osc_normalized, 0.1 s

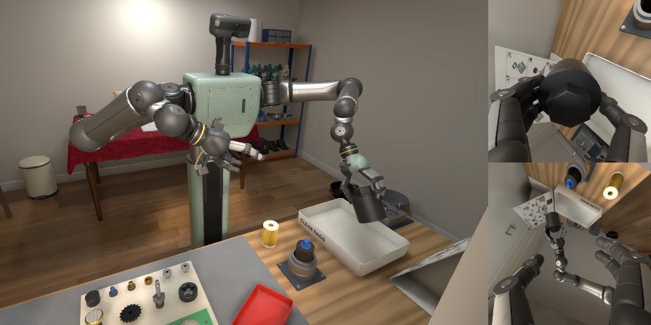R 540 -134 406, 11 84 -53, -85 -19 -49, 82, tips 0 -51 145, 23 48 147, 0 48 147, -23 103 129. L 657 263 252, 61 4 -79, -75 -29 -60, 84, tips 0 51 144, 23 -46 146, 0 -51 146, -23 -43 146. Base. Camera 1137 -472 710, -80 44 -42, 46 88 5

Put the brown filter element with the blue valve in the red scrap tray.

[0.015, 0.038, -0.047, -0.072, -0.073, 0.051, -0.30, 0.000, 0.000, 0.000, 0.000, 0.000, 0.000, 0.000, 0.000, 0.000, 0.000, 0.000, 0.000, 0.000, 0.005, 0.002, 0.004, -0.007, -0.003, -0.09, 0.000, 0.000, 0.000, 0.000, 0.000, 0.000, 0.000, 0.000, 0.000, 0.000, 0.000, 0.000, 0.000, 0.000, 0.000]
